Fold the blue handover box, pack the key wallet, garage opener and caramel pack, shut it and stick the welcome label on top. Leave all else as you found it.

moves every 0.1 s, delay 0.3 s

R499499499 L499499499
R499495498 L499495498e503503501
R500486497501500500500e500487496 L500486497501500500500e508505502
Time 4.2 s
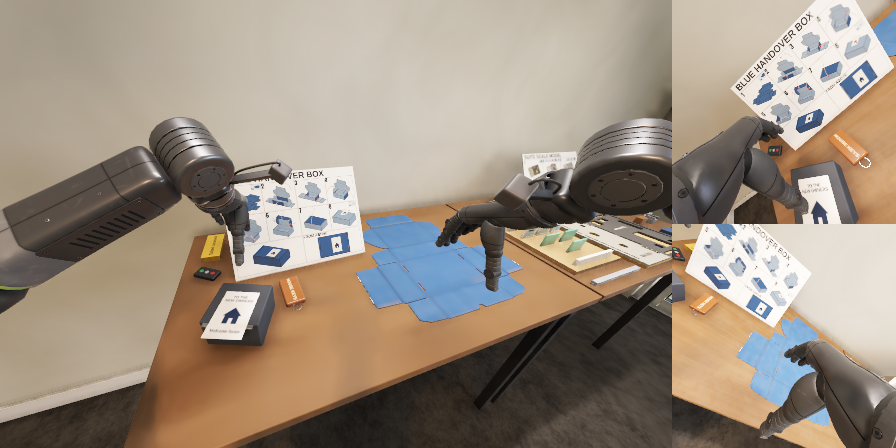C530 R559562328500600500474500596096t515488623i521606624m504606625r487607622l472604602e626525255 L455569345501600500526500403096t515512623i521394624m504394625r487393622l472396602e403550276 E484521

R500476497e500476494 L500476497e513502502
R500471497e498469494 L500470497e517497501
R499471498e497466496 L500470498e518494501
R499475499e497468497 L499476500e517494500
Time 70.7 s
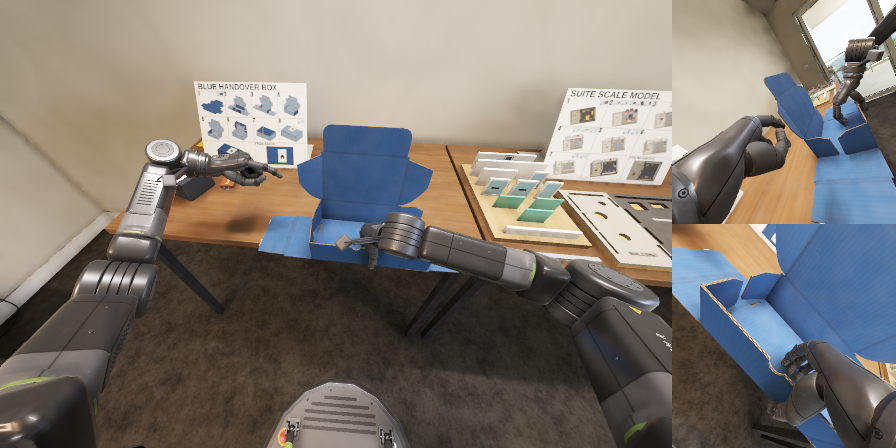C548 R521628337499600497487503599054t515514624i521586625m504579625r488574622l472575609e600586288 L449597368559581502422557474000t533422595i529390621m506460564r490463559l478463555e402594291 E504543

hold
L503510480500502503500
L505523459500504506500
L505531445500505507500
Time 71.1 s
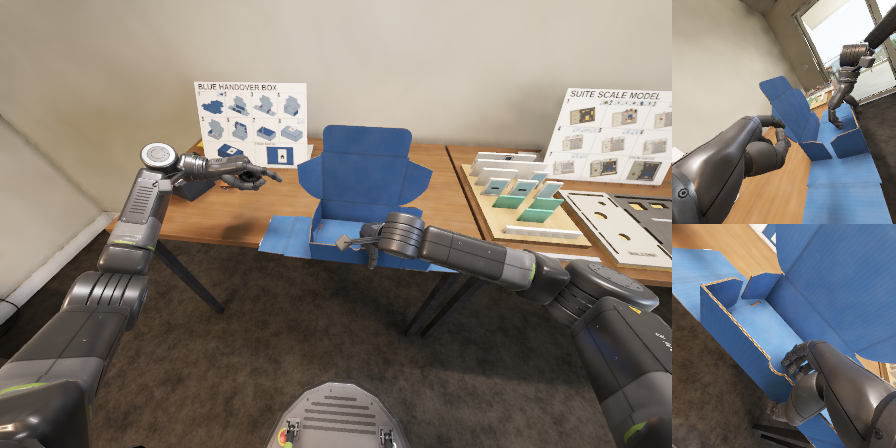C548 R521628337499600497487503599054t515514624i521586625m504578625r488574622l472575609e599586287 L450597367559581502422557474000t533422595i529390621m506460564r490463559l478463555e402595290 E504543

L504531446500504505500
L499537450504499499500
L493544456508493491500
L488547465511487482500
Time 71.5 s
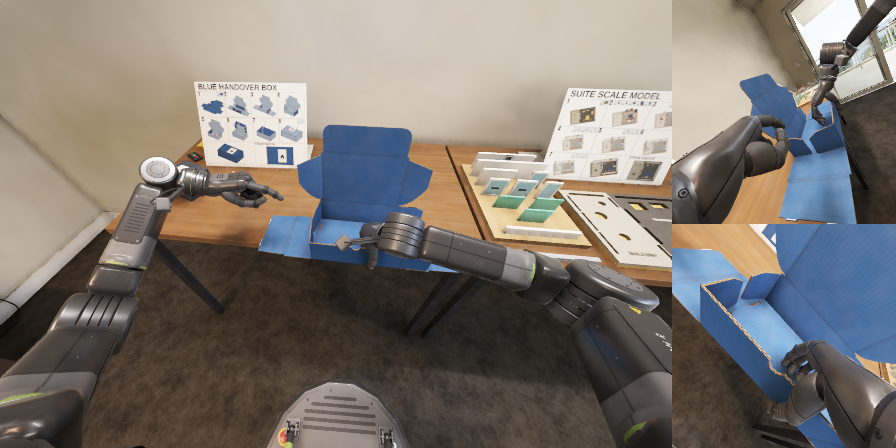C548 R521628337499600497487503599054t515514624i521586625m504578625r488574622l472575609e600586288 L451606352553585500417552478000t533422595i529390621m506460564r490463559l478463555e395603276 E504543

L485549471514482477500
L484553476515480475500
L488556481514481477500
L499558494510485483500
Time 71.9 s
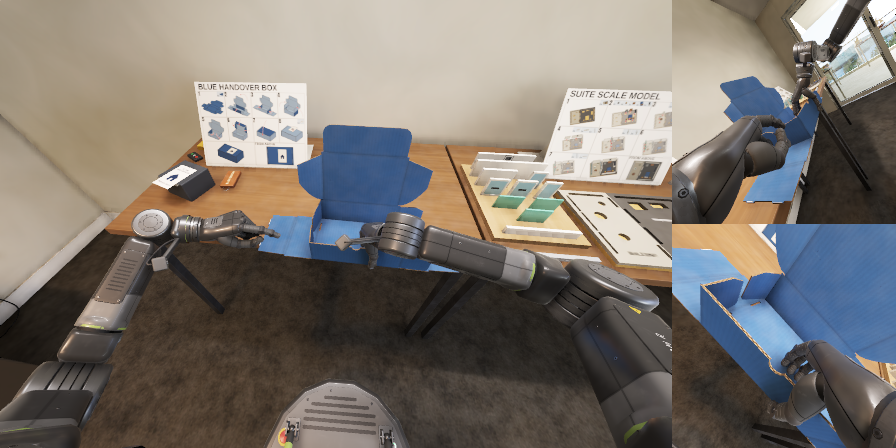C548 R521628337499600497487503599054t515514624i521586625m504579625r488574622l472575609e600586288 L447625335567572520433570475000t533422595i529390621m506460564r490463559l478463555e395618247 E504543

L510556507506489489500
L514540521503494495500
L511519528501498498500
L505499528
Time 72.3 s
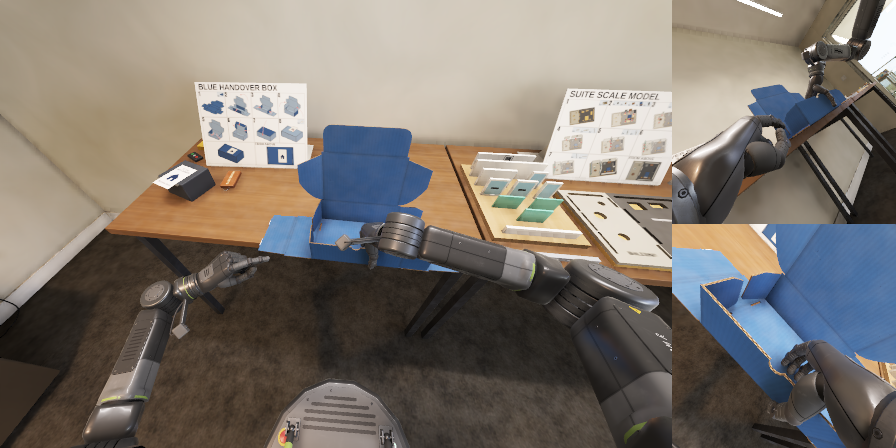C548 R521628338500600497487503599054t515514624i521587625m504579625r488574622l472575609e599586288 L444644332574550544457586475000t533422595i529390621m506460564r490463559l478463555e414630235 E504543

L502487522499500501500
L500475512e490496503
L501467505499500502500
L503464504500504501500i499500500
